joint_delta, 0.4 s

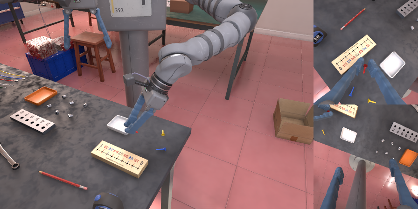R joints 95 40 -74 124 -123 130 -142, 393 -137 287, 0 0 -100, 0 -100 0, 124. L joints 79 28 -90 82 116 -65 165, 607 -1 100, 8 -53 -84, -99 -15 0, 11. Camera 1103 52 562, -79 5 -61, 6 100 0

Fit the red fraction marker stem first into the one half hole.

R500500500500500500500500 L375551566556312815519497
